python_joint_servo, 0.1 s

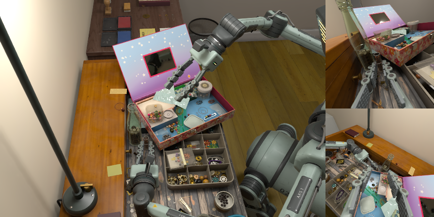R joints 104 -12 -67 73 -99 68 21, 497 356 237, 28 69 -67, 93 -37 0, 50. L joints 77 96 -91 85 -8 61 -98, 527 469 30, 60 -75 -27, -78 -63 0, 15. Torso joints 177. Camera 141 878 856, 41 -53 -75, -78 -62 1
right.servo_j([1.815, -0.211, -1.163, 1.268, -1.728, 1.187, 0.365])
right.gripper.move(0.050)
left.servo_j([1.344, 1.680, -1.597, 1.479, -0.131, 1.059, -1.706])
left.gripper.move(0.015)
torso.move(0.177)

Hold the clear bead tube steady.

left.servo_j([1.341, 1.676, -1.600, 1.476, -0.128, 1.061, -1.714])
left.gripper.move(0.011)
